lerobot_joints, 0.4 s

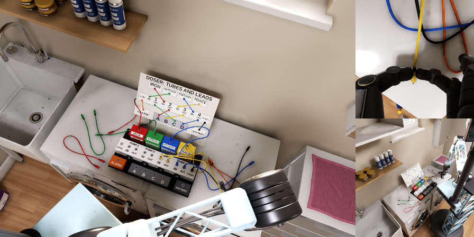R joints 35 61 9 115 -26 -2 21, 577 -220 29, 16 8 -98, 89 -44 11, 3, tips 0 -15 157, 30 98 175, 0 11 159, -30 95 176. Torso joints 763. Base. Camera 169 -161 1401, 39 28 -88, 64 -76 5
{"j1.pos": 35.3, "j2.pos": 61.4, "j3.pos": 9.0, "j4.pos": 115.3, "j5.pos": -26.1, "j6.pos": -2.3, "j7.pos": 20.6, "grip.pos": 2, "thumb_x.pos": 0.0, "thumb_y.pos": -14.9, "thumb_z.pos": 157.2, "index_x.pos": 30.3, "index_y.pos": 98.3, "index_z.pos": 175.2, "middle_x.pos": 0.0, "middle_y.pos": 11.5, "middle_z.pos": 158.9, "ring_x.pos": -30.3, "ring_y.pos": 95.0, "ring_z.pos": 176.0, "t1.pos": 763.3, "forward.pos": 0.0, "left.pos": 0.0, "turn_left.pos": 0.0}

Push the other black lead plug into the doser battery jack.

{"j1.pos": 35.6, "j2.pos": 60.3, "j3.pos": 9.6, "j4.pos": 115.6, "j5.pos": -26.0, "j6.pos": -1.4, "j7.pos": 20.7, "grip.pos": 0, "thumb_x.pos": 0.0, "thumb_y.pos": -1.5, "thumb_z.pos": 149.1, "index_x.pos": 30.3, "index_y.pos": 98.4, "index_z.pos": 175.3, "middle_x.pos": 0.0, "middle_y.pos": -9.8, "middle_z.pos": 145.5, "ring_x.pos": -30.3, "ring_y.pos": 94.7, "ring_z.pos": 176.1, "t1.pos": 763.5, "forward.pos": 0.0, "left.pos": 0.0, "turn_left.pos": 0.0}
